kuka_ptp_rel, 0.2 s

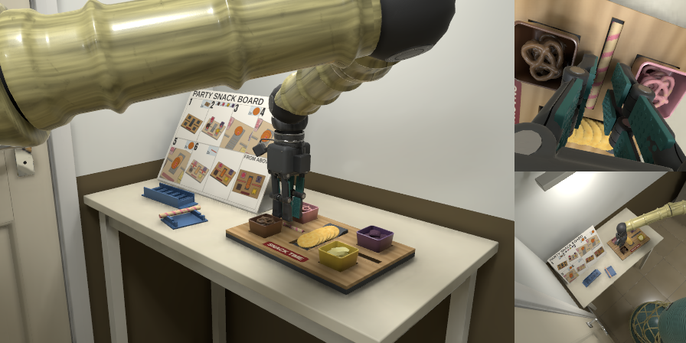R joints 106 42 60 101 -81 -69 -28, 756 -194 57, 0 1 -100, 99 -12 -1, 19. Torso joints 658. Base. Camera -22 -773 417, 73 63 -27, 65 -76 0

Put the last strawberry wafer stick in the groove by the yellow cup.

PTP_REL {A1 1.37, A2 -1.04, A3 1.68, A4 1.03, A5 1.28, A6 -1.97, A7 -8.77}
GRIP(33.7)
SET_torso({t1 -1.1})
